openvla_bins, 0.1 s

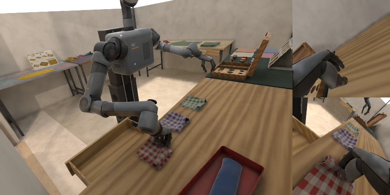R 75 234 737, 7 90 42, 64 -37 68, 0, tips 17 41 121, 24 57 124, 6 57 123, -13 54 121. L 506 -223 1180, 29 89 36, -84 6 53, 28, tips 17 -25 124, 26 -69 125, 6 -69 125, -15 -69 121. Base. Camera 1379, -11 -88 -47

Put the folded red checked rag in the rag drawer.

127 124 126 128 128 128 0 128 128 128 128 128 128 128 128 128 128 128 128 128 128 128 128 128 128 74 128 128 128 128 128 128 128 128 128 128 128 128 128 128 128
